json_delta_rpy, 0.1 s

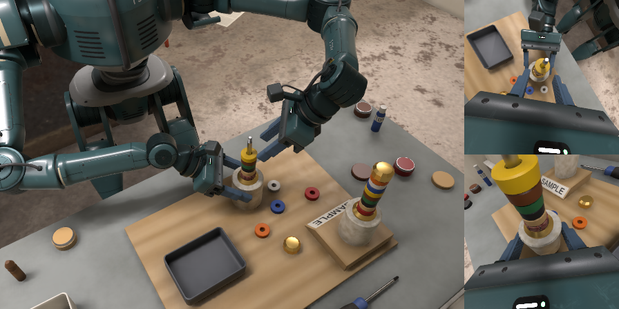R 448 167 70, 34 78 -53, 92 -40 1, 71. L 468 199 203, -31 -47 -83, -84 55 0, 46. Base. Camera 932 -81 784, -60 27 -75, 40 92 0

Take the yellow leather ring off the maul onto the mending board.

{"right": {"grip": 0.56}, "left": {"position": {"x": -5.8, "y": -8.4, "z": -6.3}}}
